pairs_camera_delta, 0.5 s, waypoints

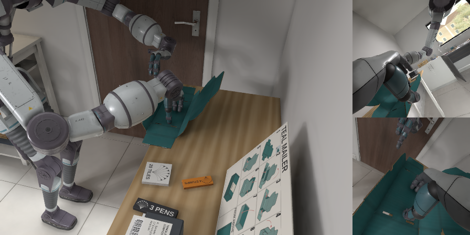R -13 -17 1297, -1 80 60, 32 -57 76, 75, tips 21 10 153, 30 106 154, 6 105 154. L -108 -206 1429, -13 97 -22, 10 23 97, 80, tips 21 -8 153, 30 -108 155, 6 -108 155. Base. Camera 1593, 2 -80 -60

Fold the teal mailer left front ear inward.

R: position x=-2 y=+10 z=+6 rotation rx=-0.1 ry=-0.3 rz=+0.2 grip=-1 thumb thumb_x=+0 thumb_y=+2 thumb_z=+0 index index_x=+0 index_y=+1 index_z=+0 middle middle_x=+0 middle_y=+1 middle_z=+0 | L: position x=+27 y=+36 z=-4 rotation rx=+0.1 ry=-0.1 rz=+0.2 grip=+1 thumb thumb_x=+0 thumb_y=+0 thumb_z=+0 index index_x=+0 index_y=+0 index_z=+0 middle middle_x=+0 middle_y=+0 middle_z=+0 | base forward=+0 left=+0 turn_left=+0.0
